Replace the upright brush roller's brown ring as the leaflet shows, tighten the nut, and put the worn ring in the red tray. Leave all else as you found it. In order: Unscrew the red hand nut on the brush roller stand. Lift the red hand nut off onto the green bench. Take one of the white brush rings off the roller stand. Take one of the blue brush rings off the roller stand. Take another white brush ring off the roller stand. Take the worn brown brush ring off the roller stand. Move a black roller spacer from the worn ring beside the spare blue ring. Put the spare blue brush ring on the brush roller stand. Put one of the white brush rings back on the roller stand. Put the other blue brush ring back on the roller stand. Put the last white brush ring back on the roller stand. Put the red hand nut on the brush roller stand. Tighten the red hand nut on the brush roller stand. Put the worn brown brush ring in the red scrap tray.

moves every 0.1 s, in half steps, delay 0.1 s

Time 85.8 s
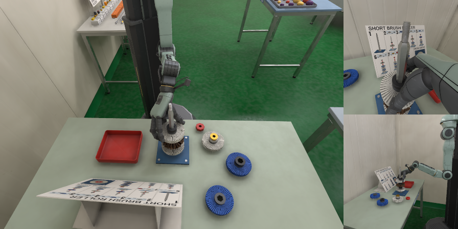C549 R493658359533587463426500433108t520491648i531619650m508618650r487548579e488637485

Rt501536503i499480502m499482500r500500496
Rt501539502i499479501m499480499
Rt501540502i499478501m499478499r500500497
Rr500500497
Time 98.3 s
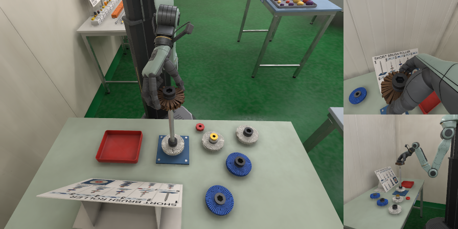C549 R493607359533586462425500434100t520497649i531616650m508616650r486551568e491632450

R477500500
R451500498
R424502499
R405508500500502500500
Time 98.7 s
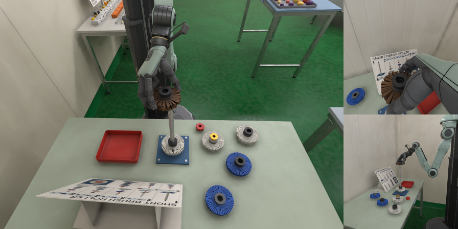C549 R488607359533587463425500434100t520497649i531616650m508616650r486551568e488632450

R398518499
R400524500
R402532500499504501500
R407542499
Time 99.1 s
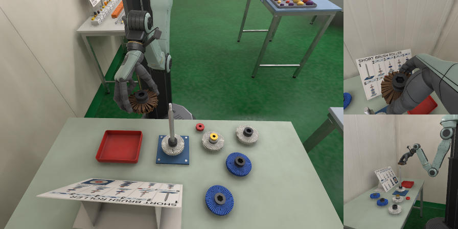C549 R466610359534586463425501434100t520497649i531616650m508616650r486551568e481633452

R412552499
R414556500
R417562500501504501500
R421566499
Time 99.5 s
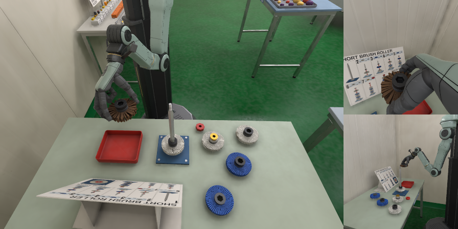C549 R446621359533586462424500435100t520497649i531616650m508616650r486551568e476634458

R422568498499504501500
R421568499
R421566499
R421566499
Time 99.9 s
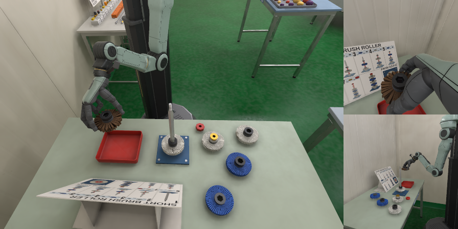C549 R428636359533586462423501436100t520497649i531616650m508616650r486551568e474634462

R421566499500504503500t502532501
R421566499
R421568499
R422566498499504501500
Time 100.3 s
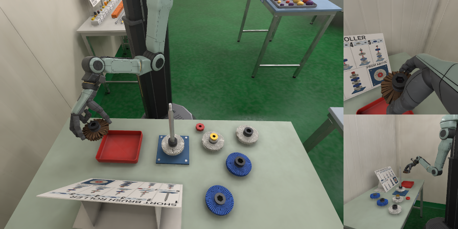C549 R410651359532586461423500437100t520497649i531616650m508616650r486551568e469633461

R422566498
R421566499
R421566499501504501500
R422566498
